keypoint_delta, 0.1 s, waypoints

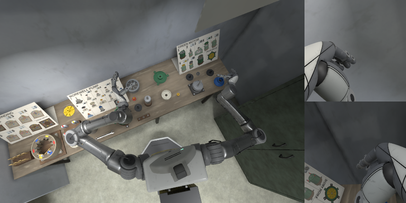R 549 1123 558, -27 58 77, 94 0 33, 71, tips 9 -10 133, 17 108 136, 7 47 81, -11 43 71. L -172 883 400, 46 -7 88, 89 -1 -46, 104, tips 9 10 133, 25 -112 135, 7 -113 135, -11 -113 131. Base. Camera 1436, -1 96 28, 100 1 0

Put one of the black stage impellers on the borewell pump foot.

R503522511507500501494499497t501508501i499497500m500500500r500500500 L500501500499499501499499501
